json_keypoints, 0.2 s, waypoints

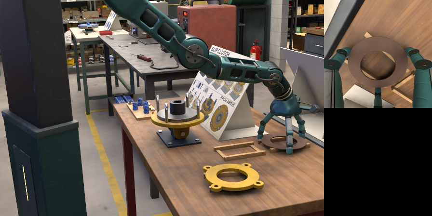R 597 -241 18, 0 0 -100, -98 21 0, 140, tips 0 -78 153, 68 39 154, -68 39 153. Base. Camera -491 -984 529, 59 75 -29, 78 -63 -4
{"arm": {"points": [596.7, -241.4, 138.5, 674.9, -258.4, 18.5, 518.5, -224.5, 18.5], "thumb": [0.0, -78.4, 153.3], "index": [68.0, 39.3, 153.6], "middle": [-67.6, 39.0, 153.0]}, "base": [0.0, 0.0, 0.000]}

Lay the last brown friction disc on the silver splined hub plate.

{"arm": {"points": [596.5, -241.9, 138.6, 665.8, -256.1, 18.4, 526.8, -226.0, 18.8], "thumb": [0.0, -65.5, 155.5], "index": [50.9, 29.6, 156.8], "middle": [-50.6, 29.0, 157.0]}}
